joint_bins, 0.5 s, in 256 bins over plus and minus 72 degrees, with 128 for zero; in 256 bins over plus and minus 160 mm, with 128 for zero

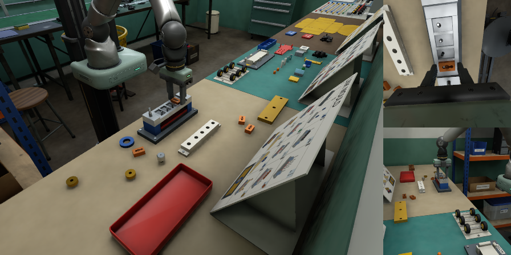R joints -19 38 -35 99 27 51 63, 566 -62 84, 0 0 -100, -100 1 0, 46. Torso joints 473. Camera 1042 -588 516, -48 62 -63, 79 61 0

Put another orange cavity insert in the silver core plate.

133 122 129 123 121 137 112 107 128
